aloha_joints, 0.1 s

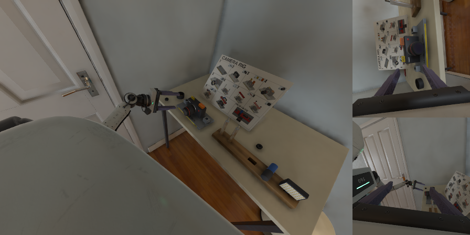R joints 32 40 1 101 -54 85 -28, 434 -165 1195, 2 100 -7, 94 -5 -34, 128. L joints -2 33 18 91 -93 49 -142, 563 394 898, 84 -42 -35, -36 5 -93, 79. Torso joints 393. Base. Head 38 48. Camera 132 49 1360, 53 41 -74, 62 -79 0
[-0.039, 0.582, 0.311, 1.589, -1.631, 0.860, -2.479, 0.62, 0.561, 0.706, 0.018, 1.760, -0.940, 1.489, -0.497, 1.00, 0.393, 0.000, 0.000, 0.000, 0.664, 0.836]

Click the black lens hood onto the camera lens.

[0.110, 0.704, 0.166, 1.554, -1.828, 0.916, -2.394, 0.62, 0.561, 0.706, 0.018, 1.759, -0.940, 1.490, -0.497, 1.00, 0.393, 0.000, 0.000, 0.000, 0.664, 0.836]
